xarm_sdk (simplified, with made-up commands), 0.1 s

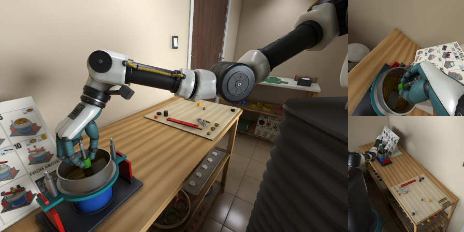R 673 -95 152, -1 -1 -100, 71 71 -1, 14, tips 15 32 124, 24 61 125, 6 62 125, -10 42 56, -22 42 51. Base. Camera 492 265 425, -11 -90 -41, -99 11 2
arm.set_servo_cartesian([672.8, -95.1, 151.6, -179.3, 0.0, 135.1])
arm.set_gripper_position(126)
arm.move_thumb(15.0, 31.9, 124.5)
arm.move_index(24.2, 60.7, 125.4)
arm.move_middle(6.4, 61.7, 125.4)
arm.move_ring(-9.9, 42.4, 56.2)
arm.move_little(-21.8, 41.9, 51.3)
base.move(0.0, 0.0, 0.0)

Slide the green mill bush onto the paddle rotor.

arm.set_servo_cartesian([672.9, -95.2, 148.9, -179.3, 0.1, 135.1])
arm.set_gripper_position(122)
arm.move_thumb(14.9, 30.9, 124.5)
arm.move_index(24.2, 61.7, 125.4)
arm.move_middle(6.4, 62.7, 125.4)
arm.move_ring(-9.8, 41.8, 56.4)
arm.move_little(-21.2, 41.1, 51.5)
base.move(0.1, 0.0, 0.0)
